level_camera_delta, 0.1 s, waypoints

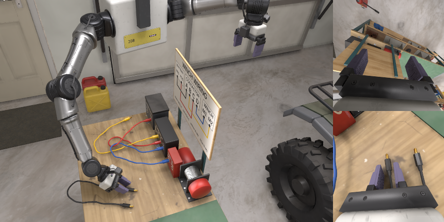R -162 1002 620, 75 64 -13, -17 0 -99, 26. L 331 519 956, -1 100 -4, 55 -3 -84, 94. Base. Camera 1026, 1 67 74, 100 -1 0

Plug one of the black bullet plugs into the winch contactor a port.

R500500500500500500474 L500500500 B500500500
